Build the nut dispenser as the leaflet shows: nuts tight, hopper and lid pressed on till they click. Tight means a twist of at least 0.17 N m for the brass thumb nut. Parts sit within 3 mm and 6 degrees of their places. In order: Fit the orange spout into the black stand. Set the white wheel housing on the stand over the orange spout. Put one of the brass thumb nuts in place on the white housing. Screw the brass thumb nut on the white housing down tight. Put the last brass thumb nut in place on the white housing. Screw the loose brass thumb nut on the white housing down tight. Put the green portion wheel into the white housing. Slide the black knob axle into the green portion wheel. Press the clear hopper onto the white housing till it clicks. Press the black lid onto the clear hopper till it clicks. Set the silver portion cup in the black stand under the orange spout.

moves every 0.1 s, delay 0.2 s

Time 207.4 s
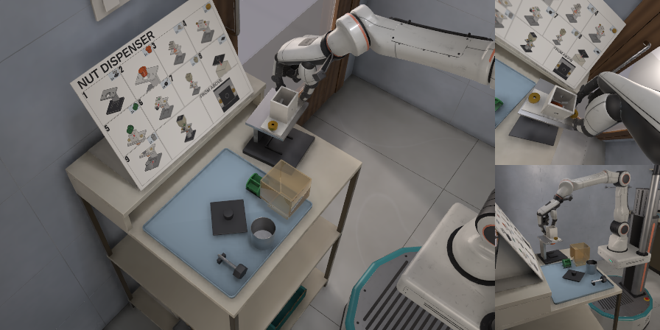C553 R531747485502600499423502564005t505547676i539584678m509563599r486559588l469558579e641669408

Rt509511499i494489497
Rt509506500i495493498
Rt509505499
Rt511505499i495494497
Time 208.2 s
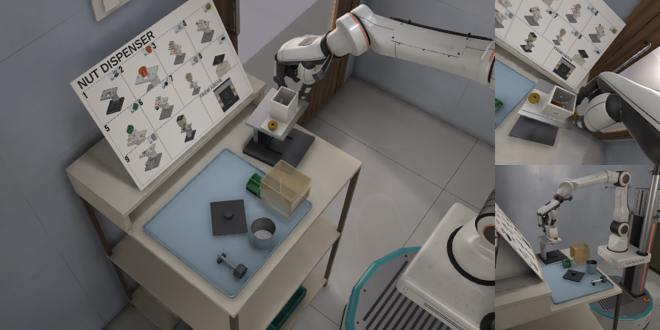C553 R531747485502600499423502564001t509551677i533582679m509563599r486559588l469558579e641669408

Rt511510497i495490496
Rt510511497
Rt504499500i498501500
Rt502496500i500504500
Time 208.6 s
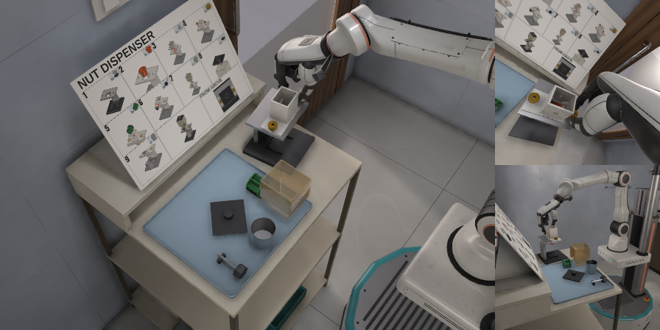C553 R531747486502600499423502564008t519546677i523586678m509563599r486559588l469558579e641669408

Rt499496500i501504500
Rt494498500i506502500
Rt487503500i512498500
Rt485507500i515493500
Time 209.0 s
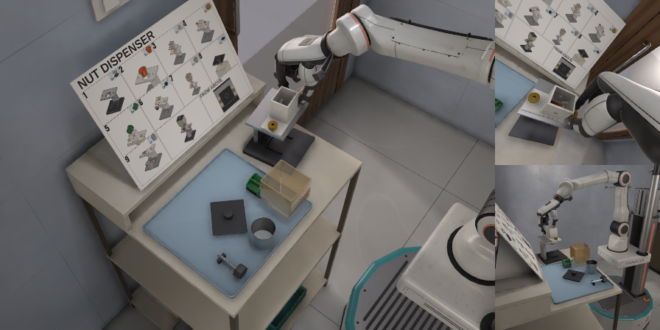C553 R531747486502600499423502564013t521542677i523589678m509563599r486559588l469558579e641669408

Rt489509500i511491500
Rt497509499i504491499
Rt505510499i497490498
Rt509511499i494489497
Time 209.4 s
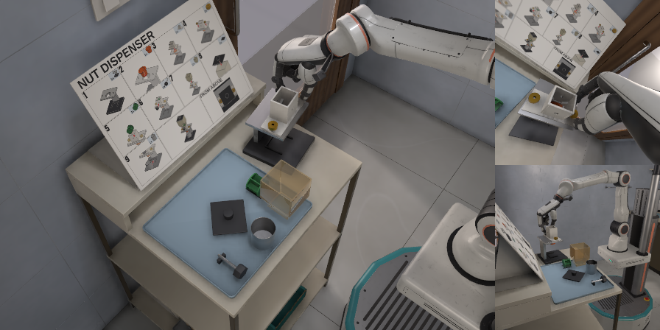C553 R531747485502600499423502564002t504549677i540582678m509563599r486559588l469558579e641669408

Rt509507500i494492498
hold
Rt509506499i496492497
Ri496492497
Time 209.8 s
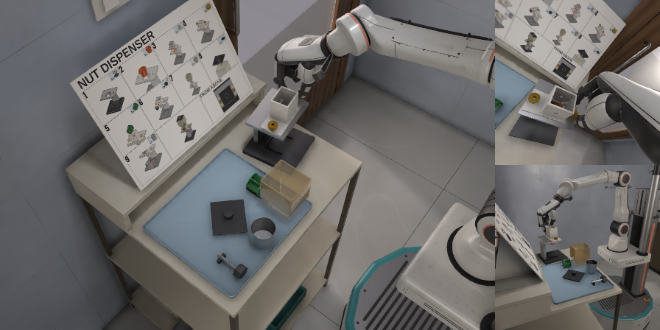C553 R531747485502600499423502564000t507552677i537580679m509563599r486559588l469558579e641669408

Rt508507498
Rt508507498
Ri496492496
Rt508508498
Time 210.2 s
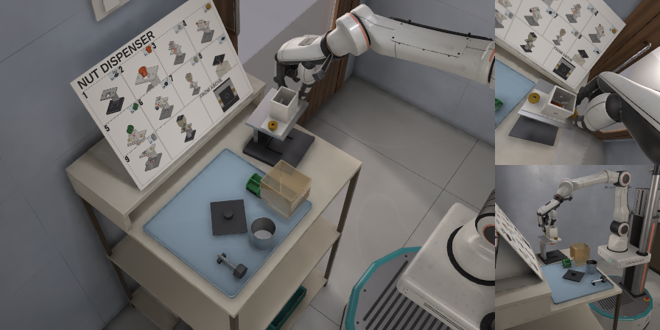C553 R531747486502600499423502564001t509550677i535581679m509563599r486559588l469558579e641669408

hold
Rt504510498i498490497
Rt500505499i500495498
Rt497498499i503501499
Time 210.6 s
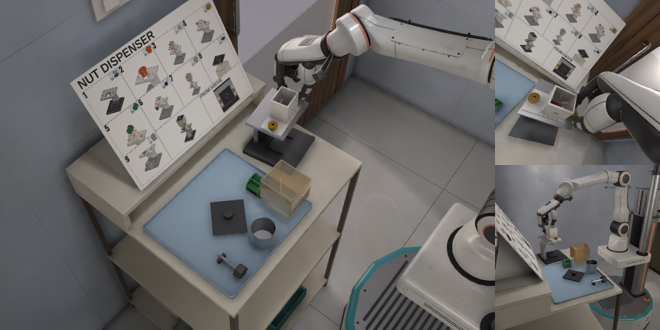C553 R531747486502600499423502564003t512549677i533583678m509563599r486559588l469558579e641669408

Rt497496500i503503500
Rt500495500i499504500
Rt506494500i494505500
Rt510495500i489504500
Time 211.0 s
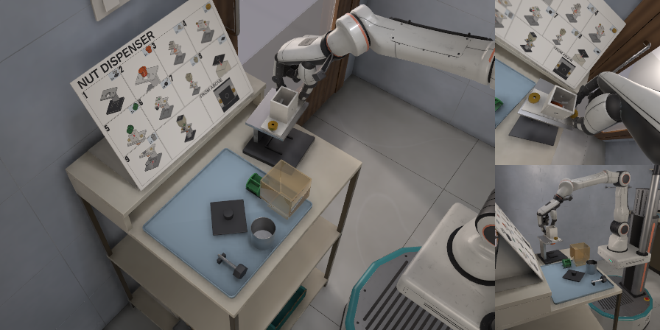C553 R531747485502600499423502564006t509547676i535585678m509563599r486559588l469558579e641669408

Rt510497500i490503500
Rt499501500i501500500m500500501
Rt502501500i497501500m500499505r500500503l500499502
Rt503500500m499499506
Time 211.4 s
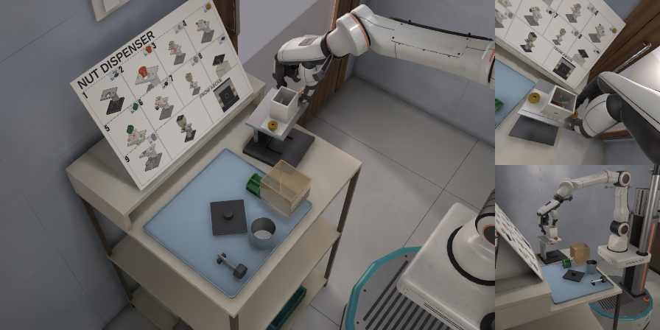C553 R531747485502600499423502564014t519541676i524590678m509563599r486559588l469558579e641669408

Rt505503500i495500500r500498505l501498505
Rt502505500i499495500
Rr500499502
Rt500499500i500494500
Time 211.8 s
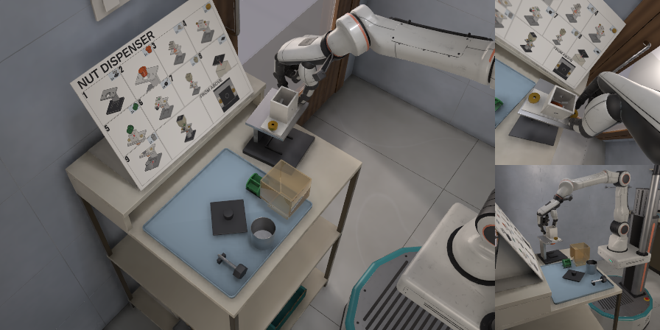C553 R531747485502600499423502564012t521543677i522591678m509562605r486558592l469556582e641669408

Rt500502499i500498499
Rt501506498i501494498m500500498r500500498l500500499
Rt501510498i501492497m500499495r500500496l501500496
Rt501511497i502490497m500500495r500500496l501501496
Rm500500495r500500496l501501496
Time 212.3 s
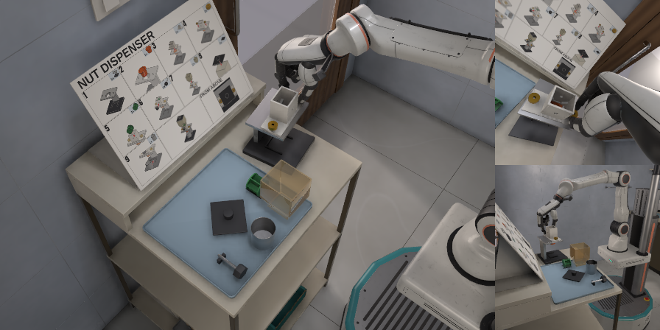C553 R531747486502600499423502564008t521545676i522586678m508563605r486557593l470555584e641669408

Ri501491497m500500496r500500496l501501496
R501499500501499501500m500500496r500500496
Rm500500496r500501496l500501497
R501499500500500500500m500500496r500501496l500501497
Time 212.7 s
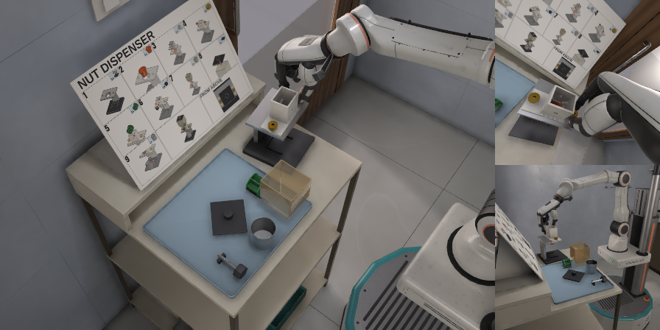C553 R531747486502600499423502564007t522546676i523586678m509563599r486557588l470556579e641669408

Rm500500496r500501496l500501497
Rm500500496r499501496l500501497
Rm500500496r499501497
Rm500501496r499502498l500501498
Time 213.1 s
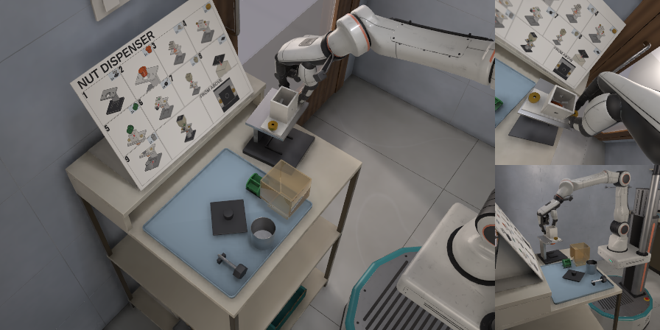C553 R531747485502600500423502563007t522546676i522586678m509563593r486558582l470558574e641669408

hold
hold
Rr500502499
hold
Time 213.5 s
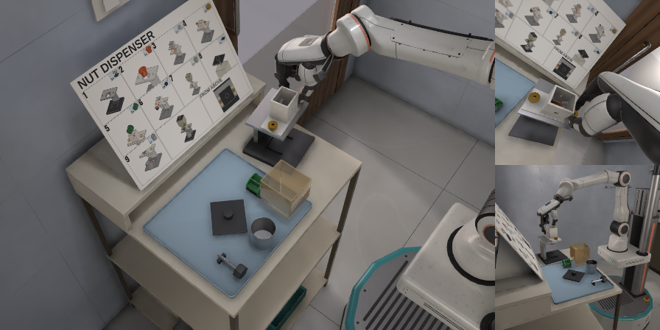C553 R531747486502600500423502563007t522546676i522586678m509564589r486561579l469559572e641669408

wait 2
Rt501506498i501494498m500500502r500499501l500500501
Rt500496500i500504500m500500503r500499503l500499502
Rt498495500i501505500m500499504r500499503l501499503
Rt493497500i507503500m500499504r500500503l501499503
Rt487502500i513498500r500500503
Rt484507500i514493500m500500502l501500502
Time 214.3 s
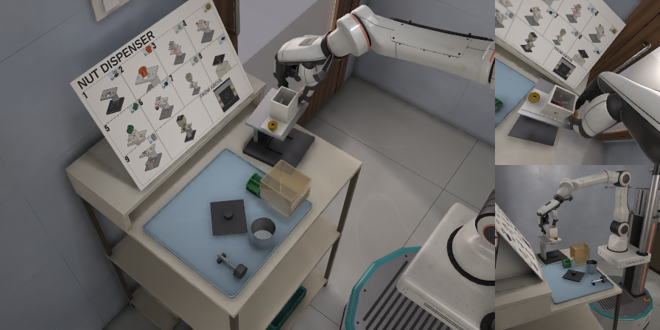C553 R531747486502600500423502563013t520542676i523590678m509563593r486560582l469558575e641669408

Rt489509500i510492500m500500502r500499502
Rt497509500i502492499l500500502
Rt506511499i497490498m500500502r500500502
Rt509511499i494489497r500500501
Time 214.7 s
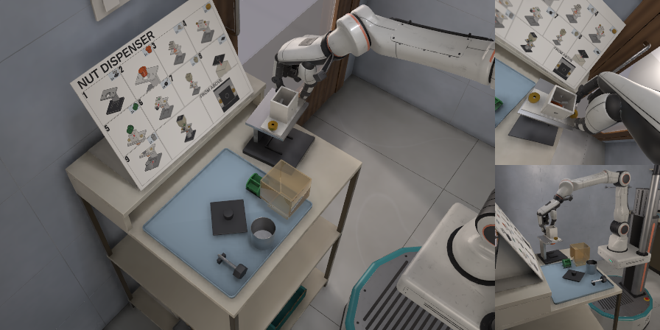C553 R531747486502600500423502563000t504551676i539581678m509563596r486559586l469558577e641669408

Rt509506499i495492498r500500501
Rt509505499m500500501
Rt510505499i496493497r500500501l501500501
Rt511505499i495493497
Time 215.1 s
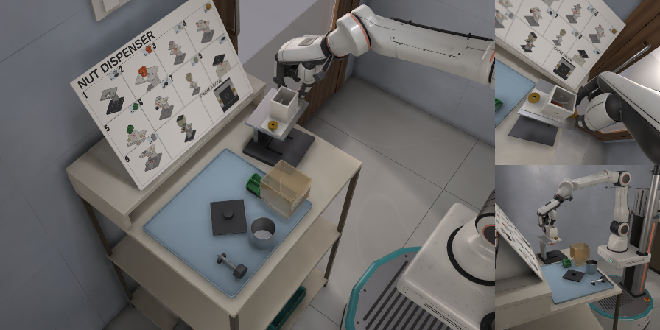C553 R531747486502600500423502563000t507553676i536580678m509563597r486559587l469558578e641669408

Rt512506498i494493496
Rt513507497i493493496
Rt513508497i493492496
Rt512510497i494490497m500500501
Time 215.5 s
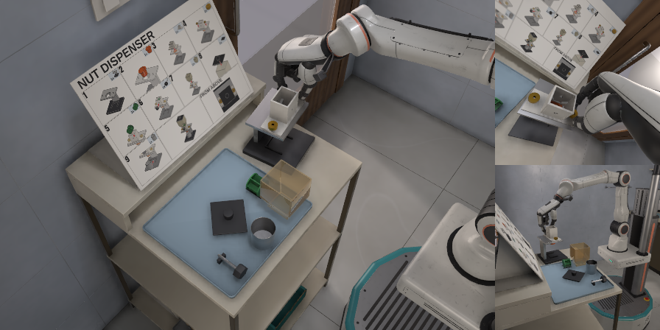C553 R531747486502600500423502563004t512549676i530584678m509563598r486559588l469558579e641669408

Rt511511497
Rt505499500i498501500
Rt503496500i500503500
Rt501496500i500504500
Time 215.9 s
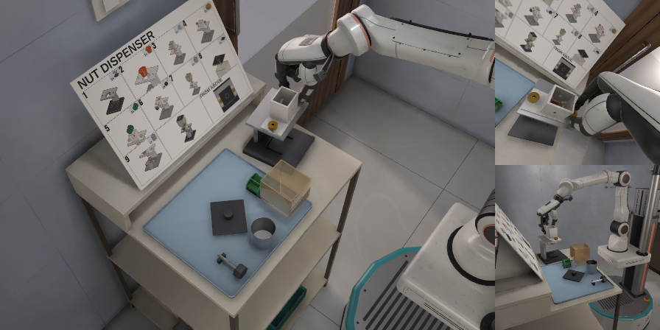C553 R531747486502600500423502563007t520546676i522586678m509563599r486559588l469558579e641669408

Rt497497500i504503500
Rt489501500i510499500
Rt484506500i514495500
Rt486509500i513492500
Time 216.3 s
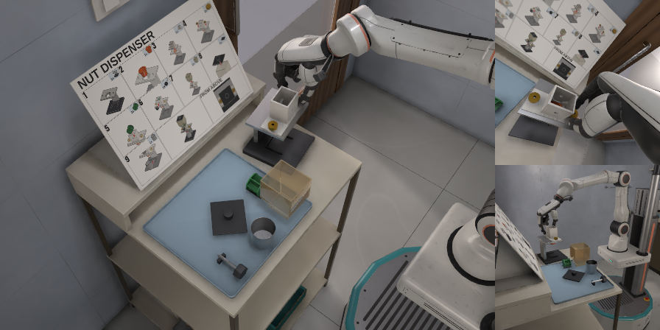C553 R531747485502600500423502563013t516542676i528590678m509563599r486559588l469558579e641669408

Rt494509499i506492499
Rt503510499i499491498
Rt508511499i494489497
Rt510507500
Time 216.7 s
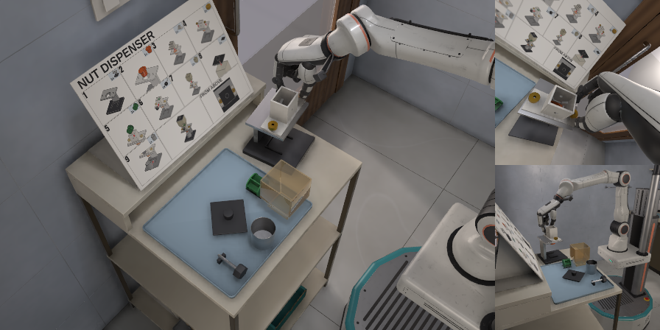C553 R531747486502600500423502563000t505553676i539580678m509563599r486559588l469558579e641669408

Ri495492498
Rt510505499i495493497
Rt510505498i494493496
Rt512506497i494492496
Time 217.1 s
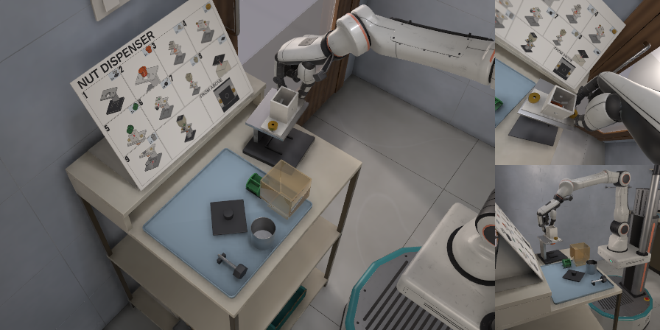C553 R531747486502600500423502563000t507553677i536581679m509563599r486559588l469558579e641669408

Rt513506497i494492496
Rt513507498i494491497
Rt513508498i494491497
Rt513509498i495490497
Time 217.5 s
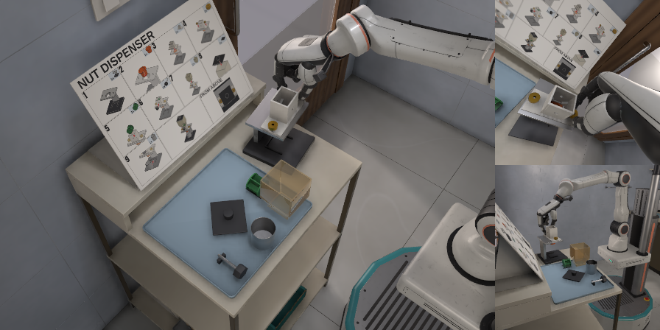C553 R531747486502600500422502563004t512549676i529584678m509563599r486559588l469558579e641669408

Rt509498500i496500499
Rt506496500i498503500
Rt505494500i499505500
Rt501496500i502504500
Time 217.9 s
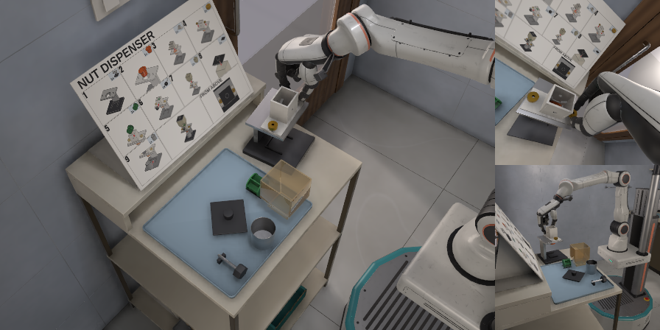C553 R531747486502600500423502563008t519545676i522587678m509563599r486559588l469558579e641669408

Rt493499500i508501500
Rt486504500i513497500
Rt484508500i514493500
Rt490509500i509492500
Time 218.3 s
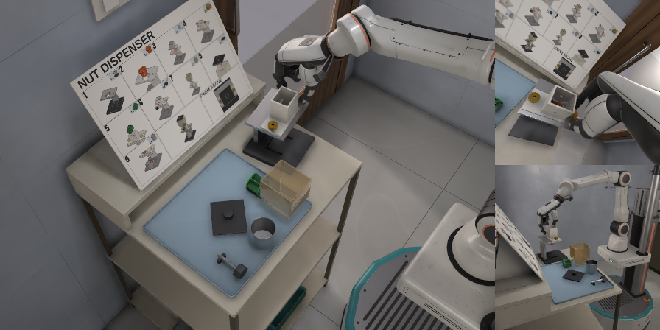C553 R531747485502600500423502563012t513543676i531589678m509563599r486559588l469558579e641669408

Rt499509500i501491499
Rt507511499i496489497
Rt509511499i494489497
Rt509506499i495492497
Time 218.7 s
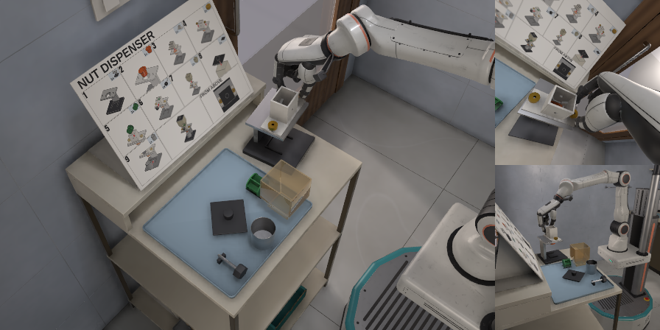C553 R531747486502600500423502563000t505553676i538580678m509563599r486559588l469558579e641669408

Rt509506499
Rt510505499i495493497
Rt512505499i494493497
Rt513505498i493493497
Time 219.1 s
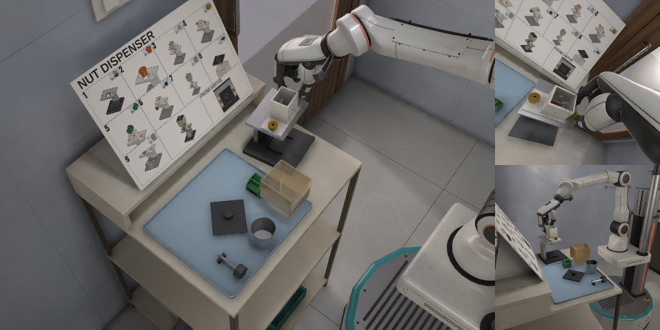C553 R531747486502600500423502563000t507553676i536580678m509563599r486559588l469558579e641669408

Rt514506497i494493496
Rt514507497i494492496
Rt514508498i495491497
Rt513509498
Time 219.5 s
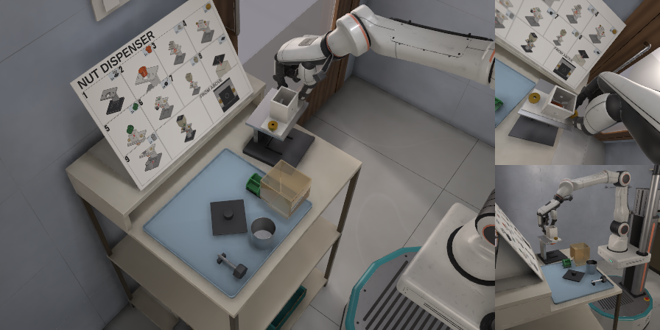C553 R531747485502600500422502563003t512549675i527584678m509563599r486559588l469558579e641669408

Rt509507498i498491497
Rt507500500i499498499
Rt505494501i499505500
Rt505494501
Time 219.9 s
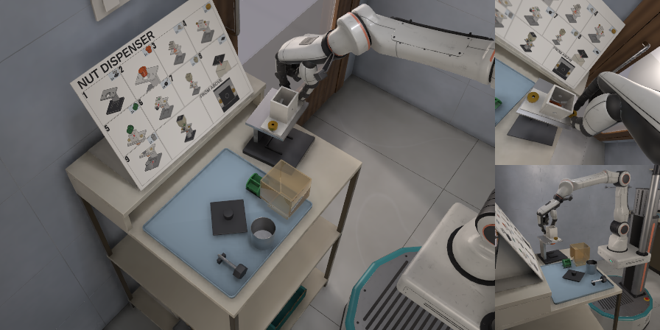C553 R531747486502600500422502563005t517548675i522585678m509563599r486559588l469558579e641669408

R500500498i500504500
hold
hold
hold
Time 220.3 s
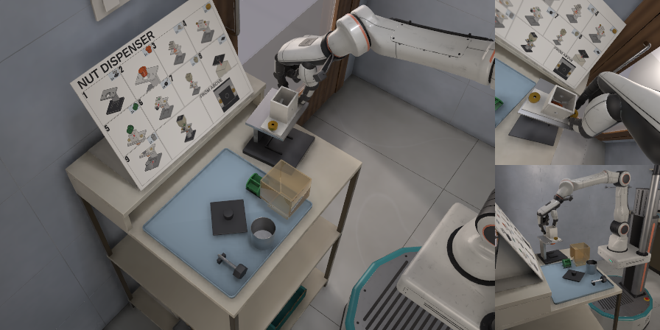C553 R531747485502600500423502563013t521542676i522590678m509563599r486559588l469558579e641669408

Rm500499502r500500501
Ri499501500m500498506r500498505l501498504
Rr500497505
Rm500500503r500498504l500498504
Rm500501502r500500502
R501500500
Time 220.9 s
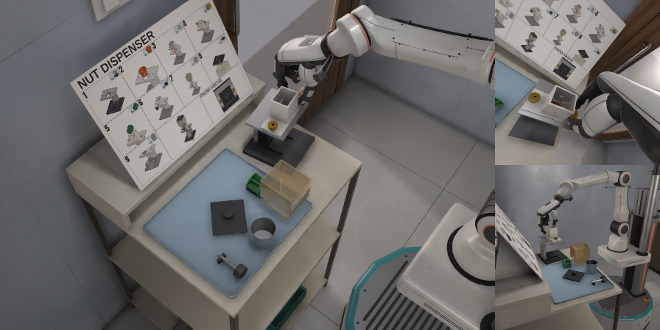C553 R531747485502600500423502563013t521542676i522591678m509561604r486556593l470555584e641669408

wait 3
Rt500503500i500497500
Rt500504500i500496500
Ri500495500
Rt500499500i501495500
Rt499500500i500499500
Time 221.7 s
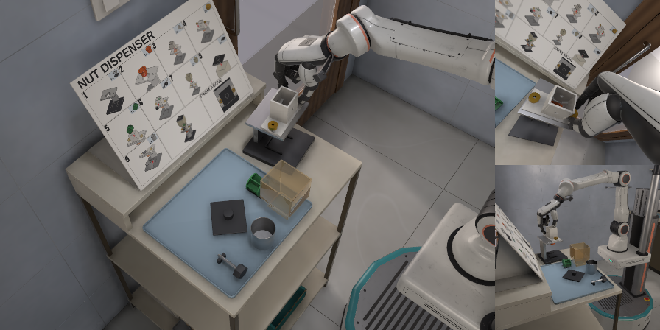C553 R531747485502600500423502563010t522544676i522588678m509562606r486557594l469555584e641669408

Rt500504499i500496499m499500498r500500499
Rt501508498i501493497m500499495r500500496l501501497
Rt501506499i501494498l501501496
Rt500503499i500497499m500500495r500500496
Rm500500495r500500496l500501497
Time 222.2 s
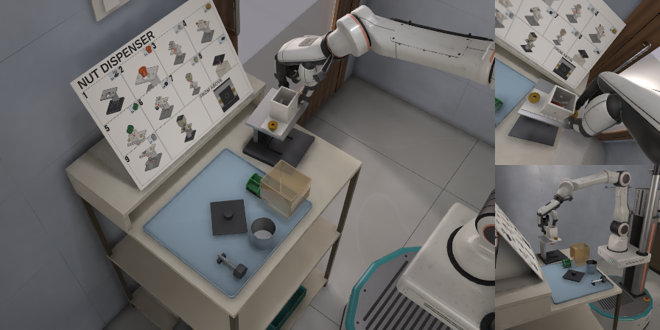C553 R531747485502600500423502563008t521544676i522587678m509562604r486557592l470555583e641669408

Rr500501496l500501497
Rm500500496l500501497
Rr499502498
hold
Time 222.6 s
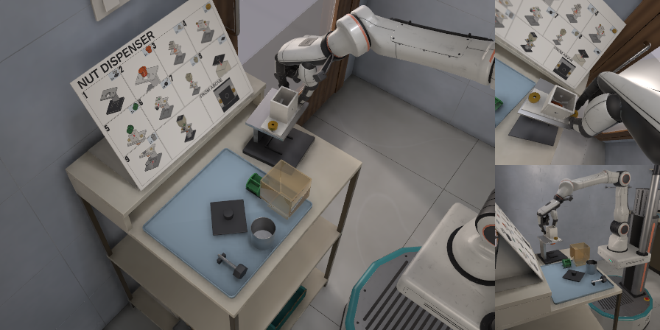C553 R531747485502600500423502563009t521544676i522587678m509562598r486557587l470557578e641669408

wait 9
Rt501508498i501492498m500500501r500500501l500500501
Rt500498500i500502500m500500503r500500503l500500502
Rt499495500i501505500m500500504r500499504l500499503
Rt494496500i506504500m500500504r500500504l501499503
Rt487501500i512500500m500500504r500500503l501500503
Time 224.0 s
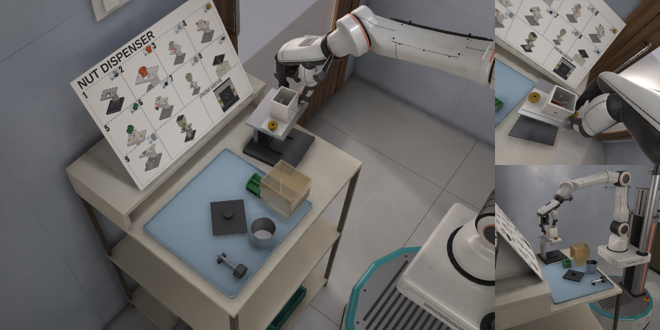C553 R531747485502600500423502563010t521544676i522588678m509562597r486558587l469557578e641669408

Rt483506500i515494500r500500503
Rt486509500i513492500m500500503l500500502
Rt495509500i505491500r500500502
Rt504510499i497490498m500501502l500500502
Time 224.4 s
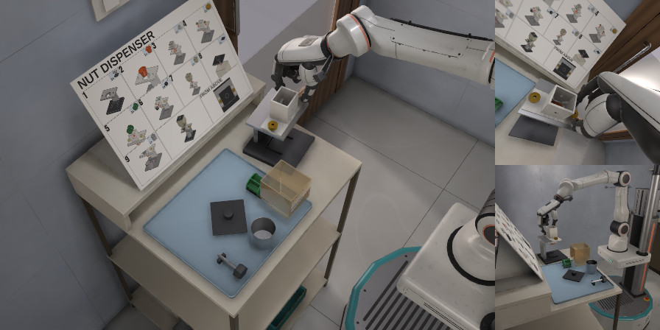C553 R531747485502600500423502563009t506544676i537587678m509562602r486558591l469557582e641669408

Rt509511499i493488497r500500501l501500501
Rt510506500i495492498r500500501l501500501
Ri496493498m500500501r500500501
Rt509504499i495494497
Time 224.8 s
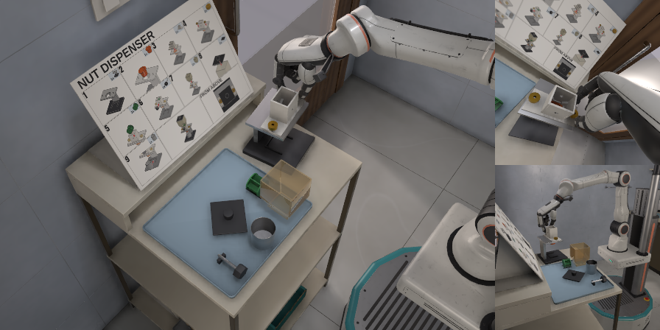C553 R531747485502600500423502563000t506553676i537579678m509563604r486558593l470557584e641669408

Rt510504499i494494497r500500501
Rt512504498i493494496
Rt514504498i493494497l500500501
Rt515505498i494493497
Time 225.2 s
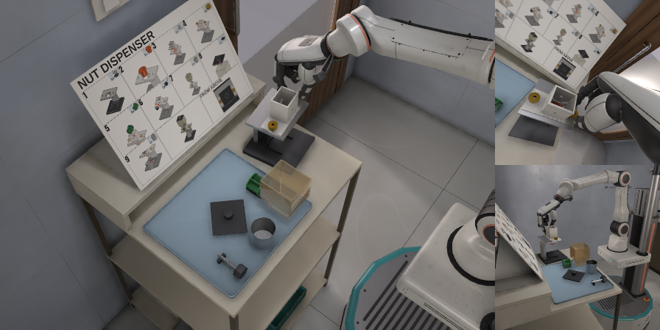C553 R531747486502600500422502563000t507551675i532582678m509563605r486558594l470557584e641669408

Rt514507498i495492497m499500501
Rt512508498i495492497
Rt508496501i496502500m500500501
Rt507494501i497505500
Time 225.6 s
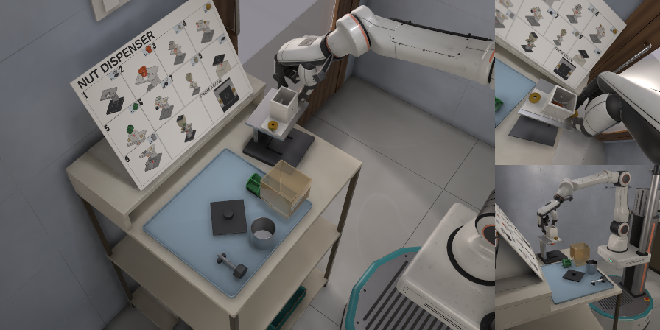C553 R531747485502600500422502563005t514547675i525585678m509563606r486558594l469556585e641669408

Rt505493500i499505500
Rt498496500i503504500
Rt490500500i509501500
Rt485505500i515496500
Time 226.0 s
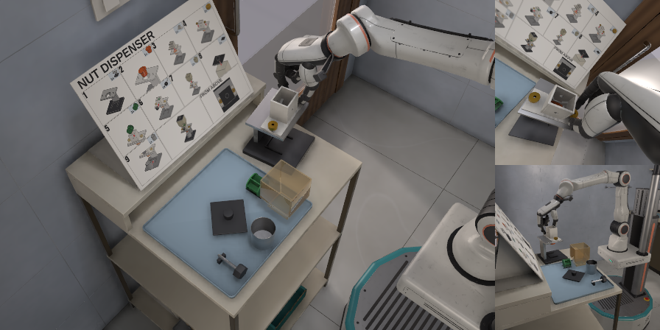C553 R531747485502600500423502563014t521541676i522590678m509563606r486558594l469556585e641669408

Rt485509500i515492500
Rt491509500i508491500
Rt500510500i500491499
Rt508511499i495489498
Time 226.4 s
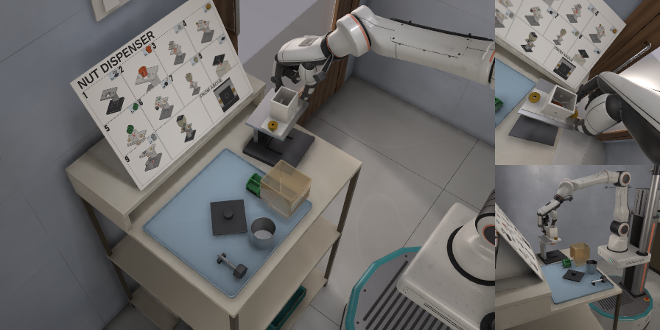C553 R531747485502600500423502563004t503548676i540583678m509563606r486558594l469556585e641669408

Rt509510499i494489497
Rt509505500i495493498
Rt509504499i495494497
Rt511504499i495494497
Rt512504498i494494496
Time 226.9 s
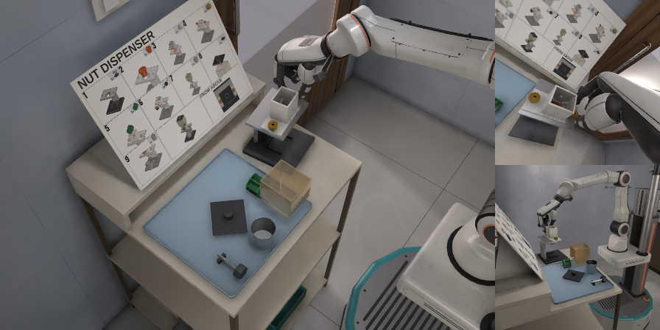C553 R531747485502600500423502563000t506553676i537580678m509563606r486558594l469556585e641669408

Rt513504498i493494497
Rt514505498i493493497
Rt515505498i494493497
Rt514507498i495492497
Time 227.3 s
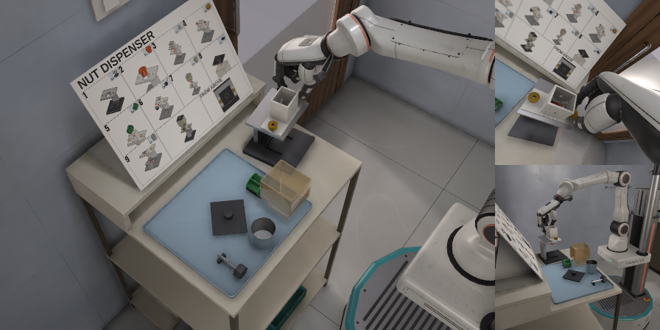C553 R531747486502600500422502563001t508551675i531583678m509563606r486558594l469556585e641669408

hold
Rt507495501i497503500
Rt506493501i498506500
Rt503493501i501505500
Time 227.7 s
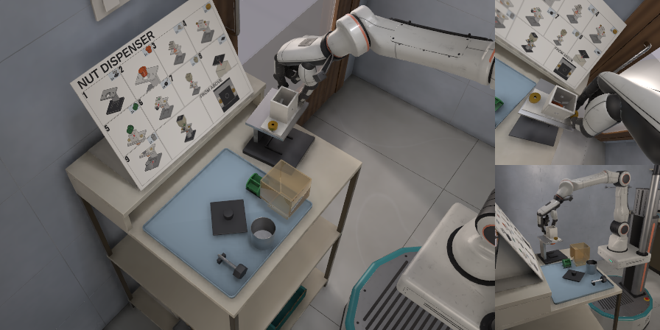C553 R531747485502600500422502563006t515547675i524585678m509563606r486558594l469556585e641669408

Rt494498500i507502500
Rt486503500i513498500
Rt483508500i515493500
Rt488509500i511492500
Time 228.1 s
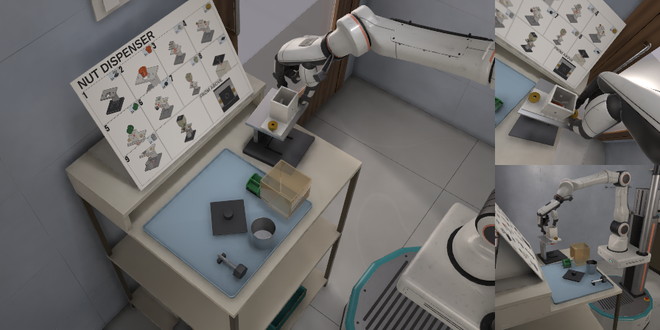C553 R531747485502600500423502563015t517540676i527590678m509563606r486558594l469556585e641669408

Rt497509499i503491499
Rt505510499i496490498
Rt509511499i494489497
Rt509506500i495493498
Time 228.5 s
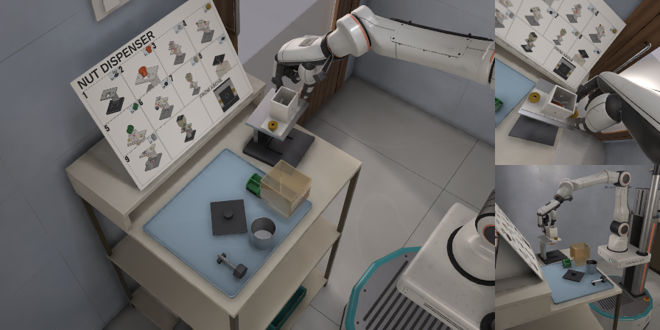C553 R531747485502600500423502563000t503551676i540580677m509563606r486558594l469556585e641669408

Rt509505500
Rt510504499i495494497
Rt511504498i494494497
Rt513504498i493494497
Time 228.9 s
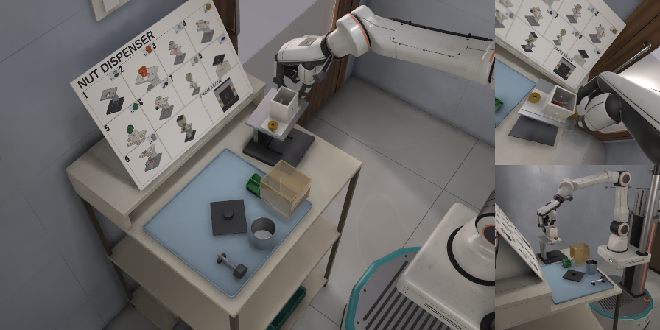C553 R531747485502600500423502563000t506553676i536580678m509563606r486558594l469556585e641669408

Rt514504498i493494497
Rt514505498i493493497
Rt514507498i495492497
Rt512508498i496491497
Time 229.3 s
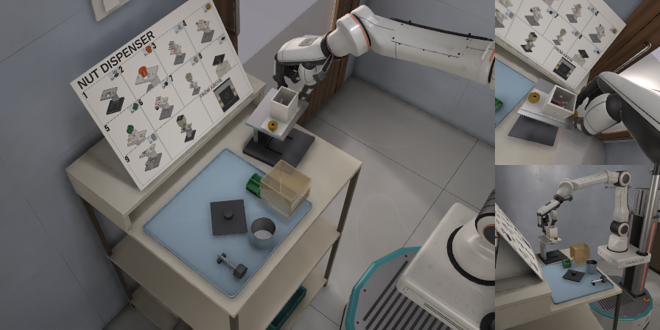C553 R531747485502600500422502563004t513548675i527584678m509563606r486558594l469556585e641669408

Rt508507498i498492497
Rt507501500i498498499
Rt506494501i499504500
Rt505493501i500506500
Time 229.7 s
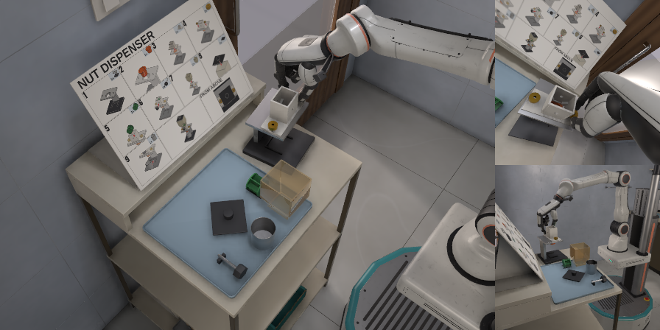C553 R531747486502600500422502563006t516547675i522586678m509563606r486558594l469556585e641669408

hold
R501499500
hold
hold
